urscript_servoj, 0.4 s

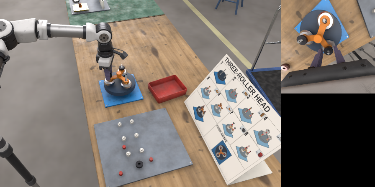R joints -98 107 99 92 74 80 -164, 575 439 111, 1 1 -100, -12 -99 -1, 36. Torso joints 631. Base. Camera 706 -386 842, 2 69 -72, 100 -2 1
servoj([-1.7095, 1.8660, 1.7310, 1.5991, 1.2837, 1.4016, -2.8603])
rq_move(172)
set_torso([0.631])
set_base([0.000, 0.000, 0.0000])

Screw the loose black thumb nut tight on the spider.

servoj([-1.7100, 1.8636, 1.7300, 1.5971, 1.2833, 1.4018, -2.8534])
rq_move(211)
